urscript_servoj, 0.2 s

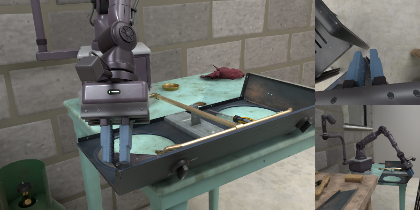R joints -10 54 -16 91 66 4 -49, 557 -28 100, 56 -11 -82, -19 -98 0, 12. Camera 960 -32 307, -93 16 -32, 18 98 -4
servoj([-0.1826, 0.9426, -0.2784, 1.5908, 1.1447, 0.0737, -0.8475])
rq_move(222)

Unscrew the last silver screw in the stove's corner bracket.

servoj([-0.1771, 0.9439, -0.2706, 1.5903, 1.1443, 0.0685, -0.8517])
